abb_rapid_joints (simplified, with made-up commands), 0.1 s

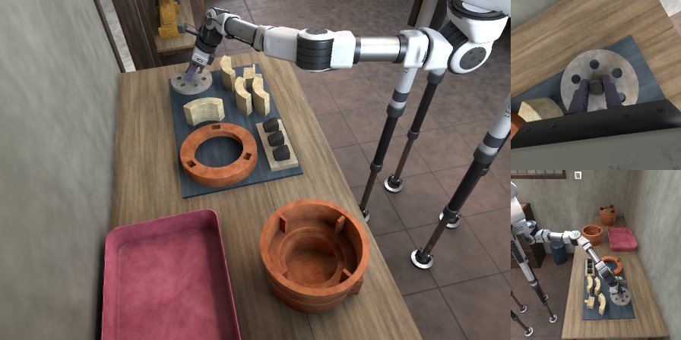R joints 36 94 102 59 108 61 -57, 602 -689 100, 38 -40 -84, -73 -69 0, 25. Torso joints 593. Base. Camera 1158 250 834, -43 -49 -76, -71 70 -5
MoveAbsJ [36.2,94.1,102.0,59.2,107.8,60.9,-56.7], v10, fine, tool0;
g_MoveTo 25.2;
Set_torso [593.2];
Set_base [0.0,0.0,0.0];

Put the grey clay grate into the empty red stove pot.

MoveAbsJ [28.4,98.3,100.6,70.0,107.1,64.1,-60.3], v500, fine, tool0;
g_MoveTo 0.0;
